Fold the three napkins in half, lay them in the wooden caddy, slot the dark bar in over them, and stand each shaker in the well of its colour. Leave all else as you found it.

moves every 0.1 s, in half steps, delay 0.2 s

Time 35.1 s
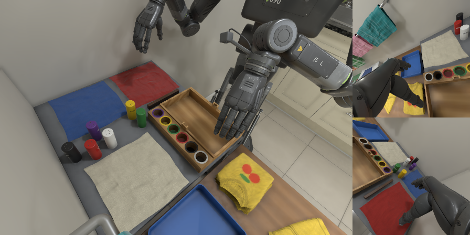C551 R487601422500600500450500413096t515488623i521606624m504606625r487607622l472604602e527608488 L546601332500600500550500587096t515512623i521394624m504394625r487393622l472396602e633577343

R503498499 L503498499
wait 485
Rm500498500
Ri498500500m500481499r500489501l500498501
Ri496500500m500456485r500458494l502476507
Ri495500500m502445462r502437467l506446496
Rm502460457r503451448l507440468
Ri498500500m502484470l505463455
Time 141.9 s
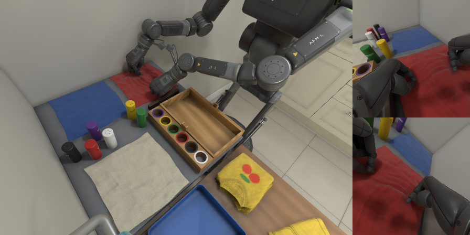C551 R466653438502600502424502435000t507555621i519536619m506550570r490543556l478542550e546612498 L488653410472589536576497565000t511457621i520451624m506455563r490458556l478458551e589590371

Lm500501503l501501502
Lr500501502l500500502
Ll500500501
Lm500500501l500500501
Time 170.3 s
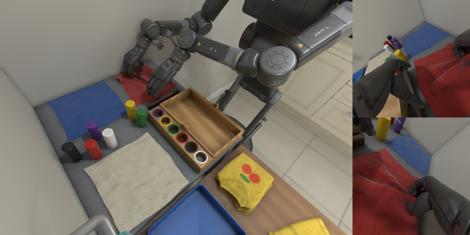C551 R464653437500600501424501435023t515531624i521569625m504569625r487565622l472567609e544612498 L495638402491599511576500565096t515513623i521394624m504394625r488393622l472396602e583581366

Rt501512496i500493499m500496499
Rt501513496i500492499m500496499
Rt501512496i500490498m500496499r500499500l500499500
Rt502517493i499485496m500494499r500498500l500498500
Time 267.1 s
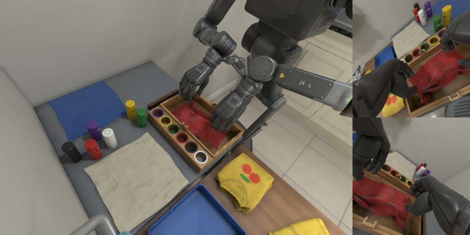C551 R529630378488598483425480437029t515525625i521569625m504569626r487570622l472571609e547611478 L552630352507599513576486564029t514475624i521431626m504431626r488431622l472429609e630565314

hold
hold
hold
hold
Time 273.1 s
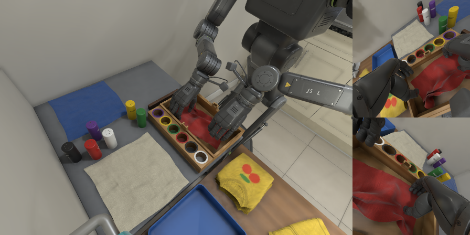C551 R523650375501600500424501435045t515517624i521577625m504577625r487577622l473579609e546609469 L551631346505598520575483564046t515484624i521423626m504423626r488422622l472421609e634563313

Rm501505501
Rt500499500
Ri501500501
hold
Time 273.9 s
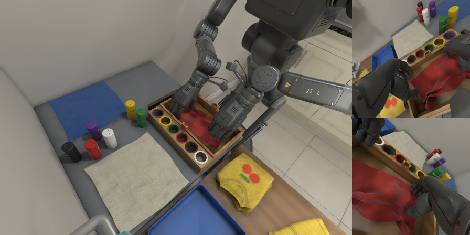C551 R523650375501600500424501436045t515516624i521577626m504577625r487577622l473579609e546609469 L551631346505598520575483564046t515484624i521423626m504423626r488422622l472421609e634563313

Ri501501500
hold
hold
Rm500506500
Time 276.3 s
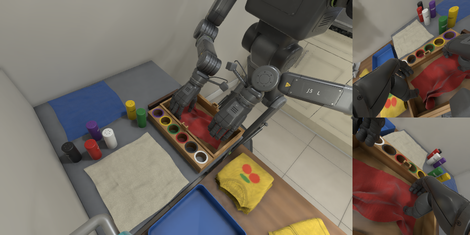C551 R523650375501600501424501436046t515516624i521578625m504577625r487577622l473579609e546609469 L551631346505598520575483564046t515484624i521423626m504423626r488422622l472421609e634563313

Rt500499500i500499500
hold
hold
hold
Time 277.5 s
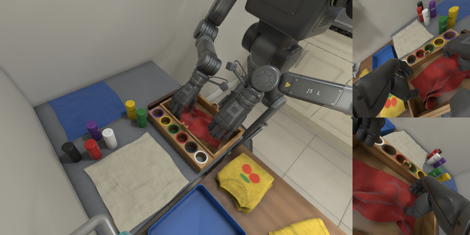C551 R523650375501600500424501436045t515516624i521577626m504577625r487577622l473579609e546609469 L551631346505598520575483564046t515484624i521423626m504423626r488422622l472421609e634563313

hold
hold
Ri500500499
hold
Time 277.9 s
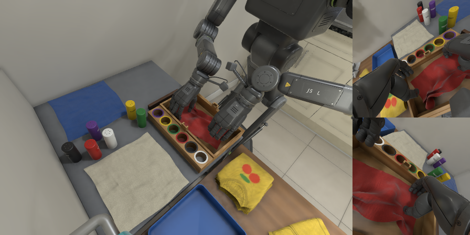C551 R523650375501600500424501435045t515517624i521577626m504578626r487577622l473579609e546609469 L551631346505598520575483564046t515484624i521423626m504423626r488422622l472421609e634563313

hold
hold
hold
R498510503
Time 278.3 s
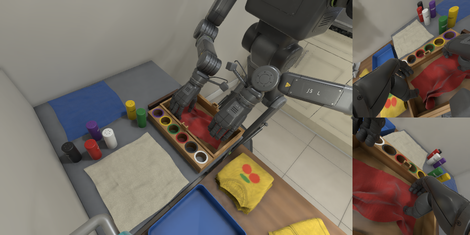C551 R523650375500600501424501435045t515517624i521577625m504578625r487577622l473579609e546609469 L551631346505598520575483564046t515484624i521423626m504423626r488422622l472421609e634563313

R501508506t500502500i500499501m500501501r500498500l500498500e493496503
R500508504502500497500t500507499i500497500m500499500r500495500l500495500
R500508504t501514498i500494499m500495499 L497500501
Rt501517497i500491499m500494499r500496500l500496500 L499500502
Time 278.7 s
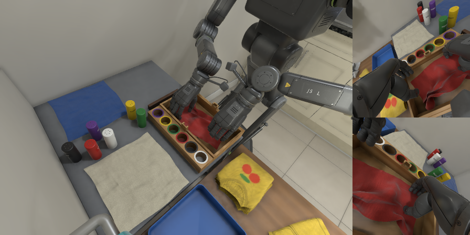C551 R523650375501600501424501435044t515518624i521577625m504578625r487576622l473578609e546609469 L551631346505598520575483564046t515484624i521423626m504423626r488422622l472421609e634563313

Rt501515497i500491499m500494499r500496500l500496500
Ri500492499m500495500r500495500l500496500
Rt499486503i500504501m500501501r500502500l500502500
Ri500507502
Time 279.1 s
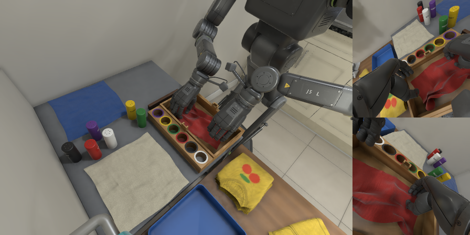C551 R523650375501600501424501435018t516536621i521568624m504571624r487570622l472572609e546609470 L550631346505598520575483564046t515484624i521423626m504423626r488422622l472421609e634563313

Ri500509502m500504502
Rt500496501i500506502m500501502r500499500l500499500
Rt500499500m500500501
Rt500501500i500501500r500495500l500495500
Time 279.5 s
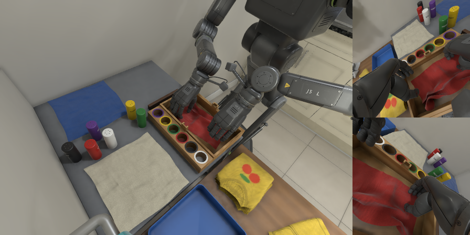C551 R523650375501600501424502435032t515523624i521570625m504571625r487573622l472575609e545609470 L550631346505598520575483564046t515484624i521423626m504423626r488422622l472421609e634563313

Rt501512498i500495499m500498499r500494500l500494500
Rt502521495i500490498m500495499
Rt502525492i500488497m500494498
Rt501515495i500491498m500495499r500497500l500497500
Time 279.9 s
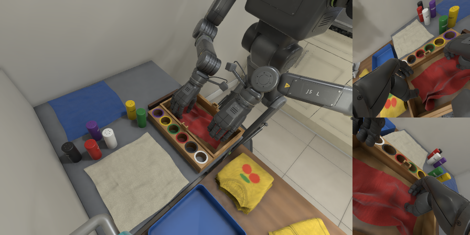C551 R523650375501600501424501435025t516529624i521568625m504570625r487567622l472569609e545609470 L550631346505598520575483564046t515484624i521423626m504423626r488422622l472421609e634563313

Rt498484504i500508502m500502502r500503500l500503500
Rt498478506i500511503m500504503
Ri500512503m500505503
Rt500493501i501510502
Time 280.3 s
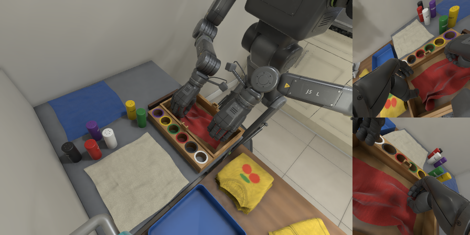C551 R523650375502600501424502435011t516536622i521562624m504565624r487567622l472569609e545609470 L550631346505598520575483564046t515484624i521423626m504423626r488422622l472421609e634563313

Rt500497501i501508502m500504502
Rm500504502
R499500502500500500500t500501500m500504501
R499500502m500504501
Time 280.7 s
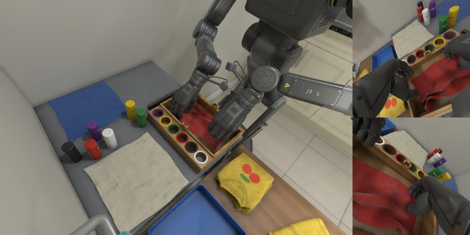C551 R523650375501600501424502435028t515524625i521568626m504567625r487569622l472571609e545609470 L550631346505598520575483564046t515484624i521423626m504423626r488422622l472421609e634563313

hold
Ri500502500
Ri500501500m500501500
Rm499500500
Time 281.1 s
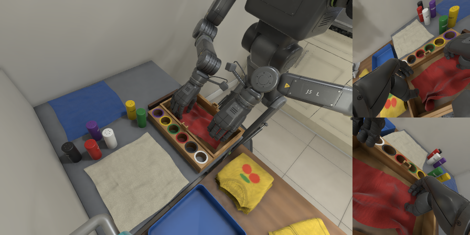C551 R523650375501600501424501435030t515525624i521571626m504570626r487569622l472571609e545609470 L550631346505598520575483564046t515484624i521423626m504423626r488422622l472421609e634563313

Ri500499500m500499500
hold
Ri500498499
Ri499498499m500499499
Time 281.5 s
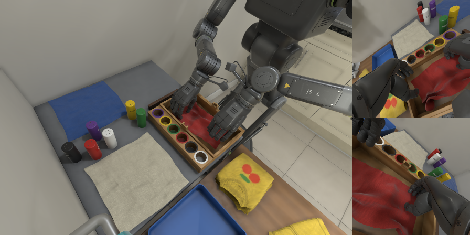C551 R523650375501600501424501435030t515526624i521571626m504570626r487569622l472571609e545609470 L550631346505598520575483564046t515484624i521423626m504423626r488422622l472421609e634563313

Ri499498499
Ri500498500
Rm500499500
hold
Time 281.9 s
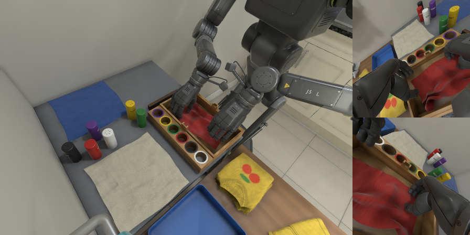C551 R523650375501600501424502435028t515526624i521569625m504568625r487569622l472571609e545609470 L550631346505598520575483564046t515484624i521423626m504423626r488422622l472421609e634563313

hold
hold
hold
hold
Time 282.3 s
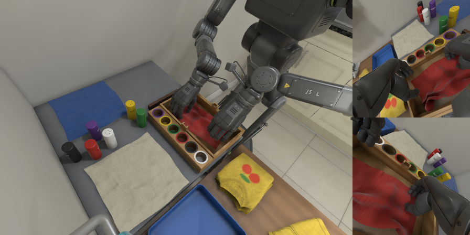C551 R523650375501600501424502435027t515526624i521568625m504568625r487569622l472571609e545609470 L550631346505598520575483564046t515484624i521423626m504423626r488422622l472421609e634563313

hold
hold
Ri500499500
hold
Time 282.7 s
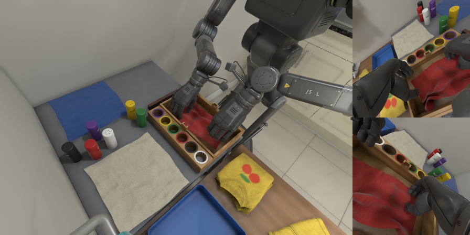C551 R523650375501600501424502435027t515526624i521568625m504568625r487569622l472571609e545609470 L550631346505598520575483564046t515484624i521423626m504423626r488422622l472421609e634563313

hold
hold
hold
hold
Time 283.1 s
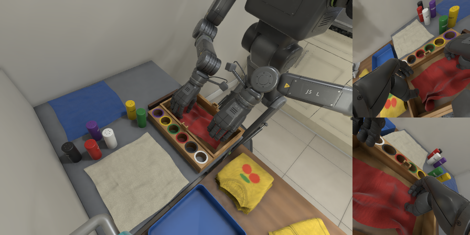C551 R523650375501600501424502435026t515526624i521567625m504568625r487569622l472571609e545609470 L550631346505598520575483564046t515484624i521423626m504423626r488422622l472421609e634563313

hold
hold
hold
Ri500501500
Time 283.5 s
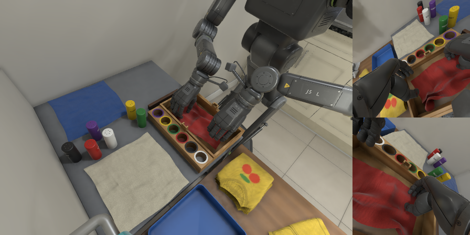C551 R523650375501600501424502435026t515526624i521567625m504568625r487569622l472571609e545609470 L550631346505598520575483564046t515484624i521423626m504423626r488422622l472421609e634563313

hold
hold
hold
hold
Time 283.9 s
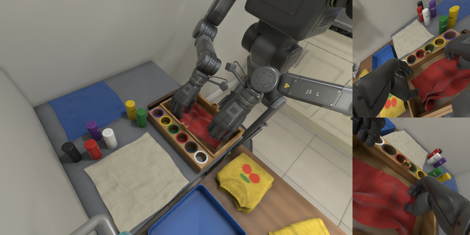C551 R523650375501600501424502435027t515526624i521568625m504568625r487569622l472571609e545609470 L550631346505598520575483564046t515484624i521423626m504423626r488422622l472421609e634563313

hold
hold
hold
hold
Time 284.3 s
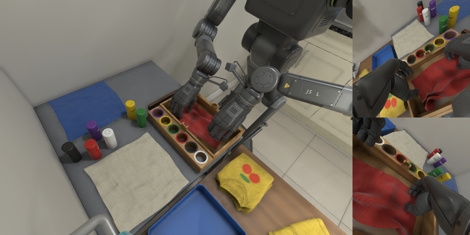C551 R523650375501600501424502435027t515526624i521568625m504568625r487569622l472571609e545609470 L550631346505598520575483564046t515484624i521423626m504423626r488422622l472421609e634563313

hold
hold
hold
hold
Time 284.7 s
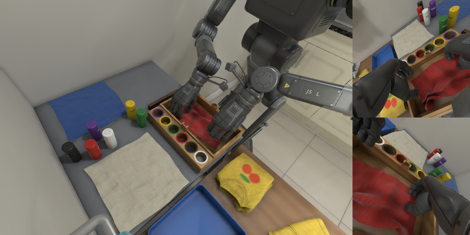C551 R523650375501600501424502435027t515526624i521568625m504568625r487569622l472571609e545609470 L550631346505598520575483564046t515484624i521423626m504423626r488422622l472421609e634563313

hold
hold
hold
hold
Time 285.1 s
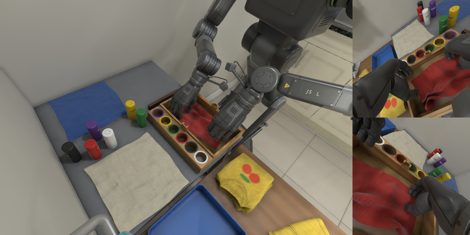C551 R523650375501600501424502435027t515526624i521568625m504568625r487569622l472571609e545609470 L550631346505598520575483564046t515484624i521423626m504423626r488422622l472421609e634563313

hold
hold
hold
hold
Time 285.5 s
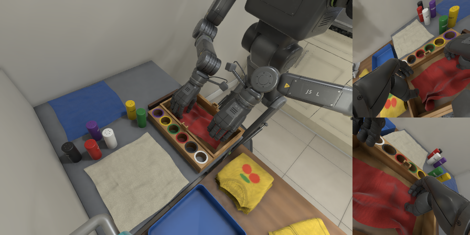C551 R523650375501600501424502435027t515526624i521568625m504568625r487569622l472571609e545609470 L550631346505598520575483564046t515484624i521423626m504423626r488422622l472421609e634563313

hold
Ri500500501
hold
hold
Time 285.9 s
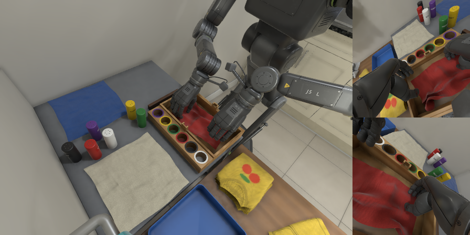C551 R523650375501600501424502435027t515526624i521568625m504568625r487569622l472571609e545609470 L550631346505598520575483564046t515484624i521423626m504423626r488422622l472421609e634563313

hold
Ri500501500
hold
hold
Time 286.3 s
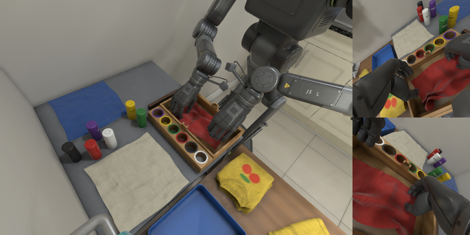C551 R523650375501600501424502435026t515526624i521567626m504568625r487569622l472571609e545609470 L550631346505598520575483564046t515484624i521423626m504423626r488422622l472421609e634563313

hold
hold
Ri501502499
hold
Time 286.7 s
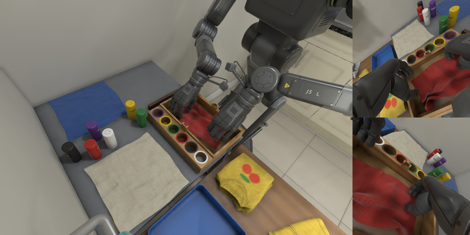C551 R523650375501600501424502435026t515526624i521567626m504568625r487569622l472571609e545609470 L550631346505598520575483564046t515484624i521423626m504423626r488422622l472421609e634563313

hold
hold
Ri499500500
Ri499499500m500501500
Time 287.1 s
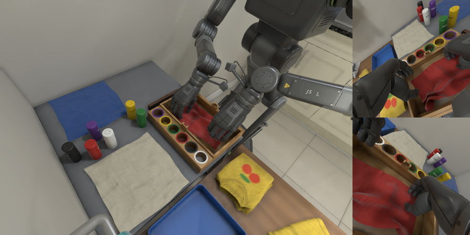C551 R523650375501600501424502435027t515526624i522569625m504567625r487569622l472571609e545609470 L550631346505598520575483564046t515484624i521423626m504423626r488422622l472421609e634563313

hold
Ri500499501
hold
hold
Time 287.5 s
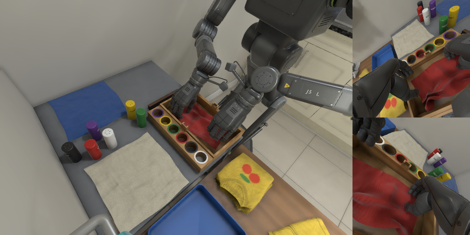C551 R523650375501600501424502435027t515526624i521568625m504568625r487569622l472571609e545609470 L550631346505598520575483564046t515484624i521423626m504423626r488422622l472421609e634563313

hold
hold
hold
hold
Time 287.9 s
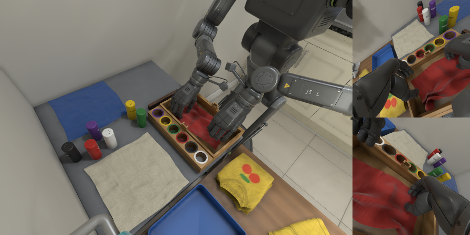C551 R523650375501600501424502435027t515526624i521568626m504568625r487569622l472571609e545609470 L550631346505598520575483564046t515484624i521423626m504423626r488422622l472421609e634563313

hold
hold
hold
hold
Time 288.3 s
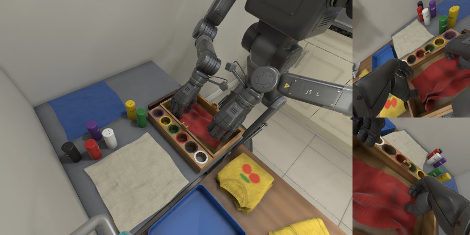C551 R523650375501600501424502435027t515526624i521568626m504568625r487569622l472571609e545609470 L550631346505598520575483564046t515484624i521423626m504423626r488422622l472421609e634563313

hold
hold
hold
Ri500500499
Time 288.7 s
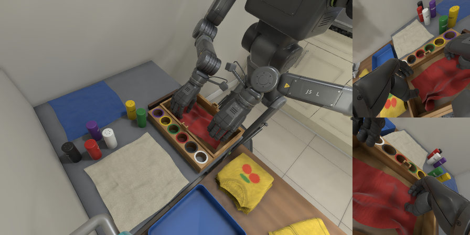C551 R523650375501600501424502435027t515526624i521568626m504568625r487569622l472571609e545609470 L550631346505598520575483564046t515484624i521423626m504423626r488422622l472421609e634563313

hold
hold
hold
Rm500499500
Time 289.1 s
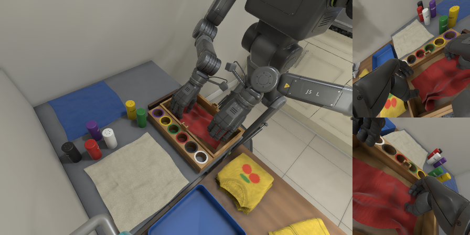C551 R523650375501600501424502435027t515526624i521568625m504568625r487569622l472571609e545609470 L550631346505598520575483564046t515484624i521423626m504423626r488422622l472421609e634563313

Ri500500501
hold
Rm500500501
hold
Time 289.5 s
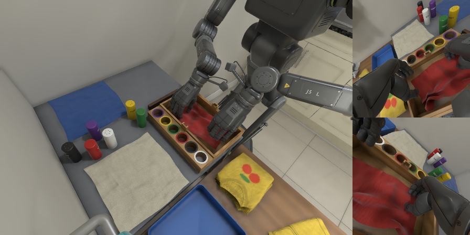C551 R523650375501600501424502435026t515526624i521567625m504568625r487569622l472571609e545609470 L550631346505598520575483564046t515484624i521423626m504423626r488422622l472421609e634563313

hold
Ri500501500m500501500
hold
hold
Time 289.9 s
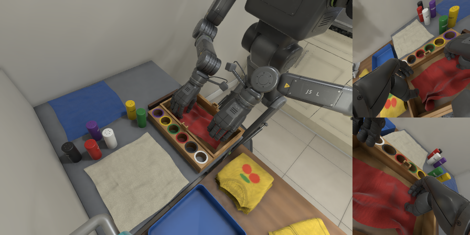C551 R523650375501600501424502435026t515526624i521567625m504567626r487569622l472571609e545609470 L550631346505598520575483564046t515484624i521423626m504423626r488422622l472421609e634563313

hold
hold
hold
hold
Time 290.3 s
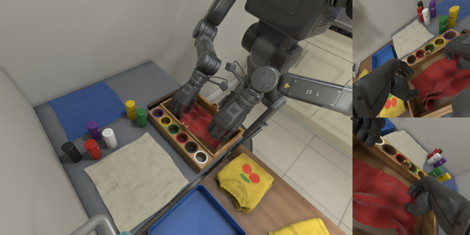C551 R523650375501600501424502435027t515526624i521568625m504568625r487569622l472571609e545609470 L550631346505598520575483564046t515484624i521423626m504423626r488422622l472421609e634563313

hold
hold
Rm500501500
hold
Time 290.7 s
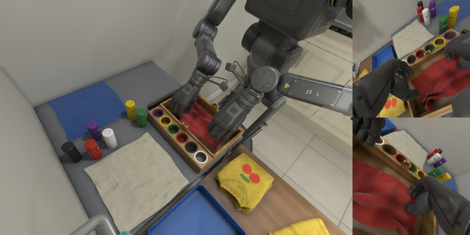C551 R523650375501600501424502435027t515526624i521568625m504568625r487569622l472571609e545609470 L550631346505598520575483564046t515484624i521423626m504423626r488422622l472421609e634563313

hold
Ri501501500
hold
Rm500499500
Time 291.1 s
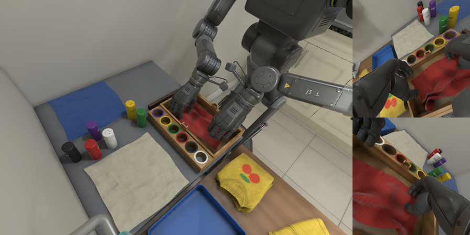C551 R523650375501600501424502435027t515526624i521568625m504568625r487569622l472571609e545609470 L550631346505598520575483564046t515484624i521423626m504423626r488422622l472421609e634563313

hold
hold
hold
Ri499501500
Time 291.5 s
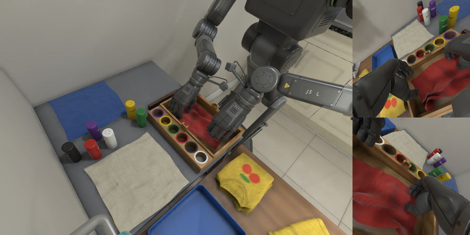C551 R523650375501600501424502435027t515526624i522568625m504568625r487569622l472571609e545609470 L550631346505598520575483564046t515484624i521423626m504423626r488422622l472421609e634563313

Ri499501501
Rm500501500
hold
hold
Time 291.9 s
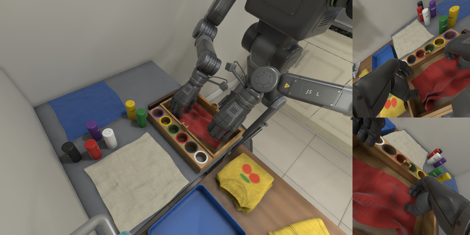C551 R523650375501600501424502435027t515526624i521568625m504567625r487569622l472571609e545609470 L550631346505598520575483564046t515484624i521423626m504423626r488422622l472421609e634563313

hold
hold
hold
hold
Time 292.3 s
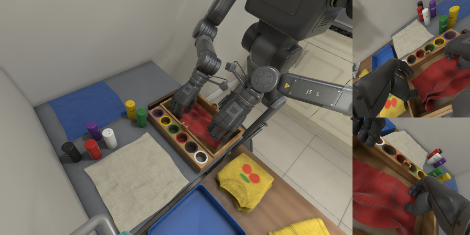C551 R523650375501600501424502435027t515526624i521568626m504568625r487569622l472571609e545609470 L550631346505598520575483564046t515484624i521423626m504423626r488422622l472421609e634563313

Ri501501500
hold
hold
hold
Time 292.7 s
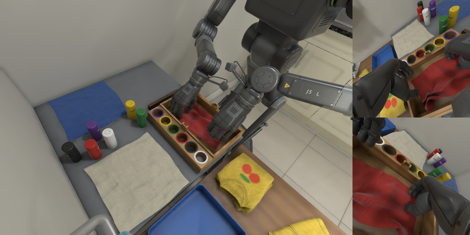C551 R523650375501600501424502435027t515526624i521568626m504568625r487569622l472571609e545609470 L550631346505598520575483564046t515484624i521423626m504423626r488422622l472421609e634563313

Ri500502500
hold
hold
Ri500501500
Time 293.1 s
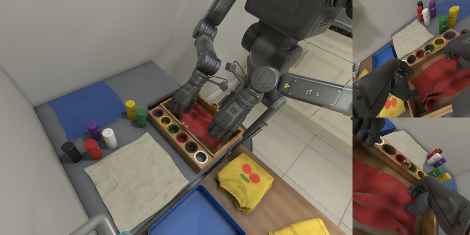C551 R523650375501600501424502435027t515526624i521568625m504568625r487569622l472571609e545609470 L550631346505598520575483564046t515484624i521423626m504423626r488422622l472421609e634563313

hold
hold
Rm500499500
hold
